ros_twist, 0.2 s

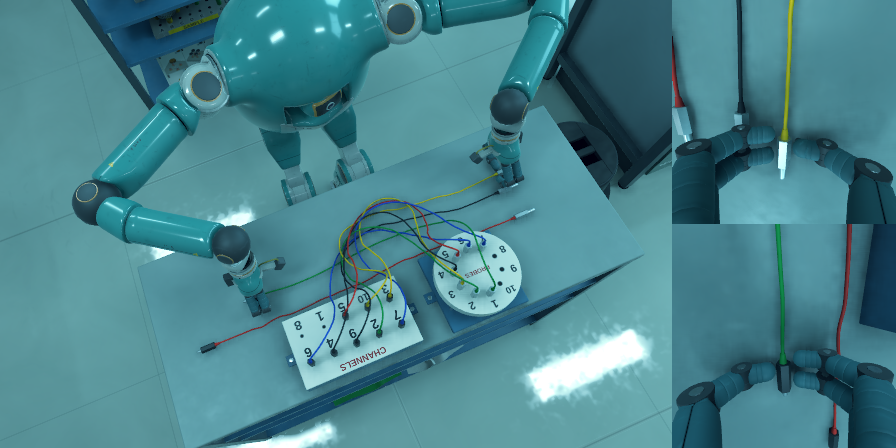R 516 -293 2, 19 -5 -98, 98 -2 19, 16, tips 0 -17 129, 12 17 130, -12 16 130. L 457 343 1, 18 5 -98, -98 -3 -18, 17, tips 0 17 128, 12 -17 131, -12 -17 130. Base. Camera 863 -158 1121, -37 8 -93, 37 93 -7

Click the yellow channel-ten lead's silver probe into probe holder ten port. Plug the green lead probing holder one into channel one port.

right_twist: {linear: {x: 0.000, y: 0.000, z: 0.000}, angular: {x: 0.00, y: 0.00, z: 0.00}}
right_gripper: {position: 0.017}
right_thumb: {thumb_x: 0.000, thumb_y: 0.000, thumb_z: 0.000}
right_index: {index_x: 0.000, index_y: 0.000, index_z: 0.000}
right_middle: {middle_x: 0.000, middle_y: 0.000, middle_z: 0.000}
left_twist: {linear: {x: 0.000, y: 0.000, z: 0.000}, angular: {x: 0.00, y: 0.00, z: 0.00}}
left_gripper: {position: 0.018}
left_thumb: {thumb_x: 0.000, thumb_y: 0.000, thumb_z: 0.000}
left_index: {index_x: 0.000, index_y: 0.000, index_z: 0.000}
left_middle: {middle_x: 0.000, middle_y: 0.000, middle_z: 0.000}
cmd_vel: {linear: {x: 0.000, y: 0.000}, angular: {z: 0.00}}
